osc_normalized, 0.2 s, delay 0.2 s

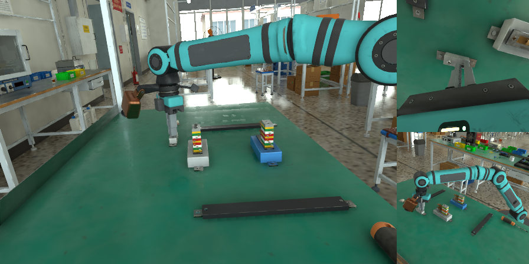R 953 -375 40, 0 0 -100, -62 79 0, 8. Base. Camera 714 396 314, 18 -93 -33, -98 -17 -6

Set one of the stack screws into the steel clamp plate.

[-0.002, 0.001, 0.092, 0.000, 0.001, 0.042, 1.00, 0.000, 0.000, 0.000]
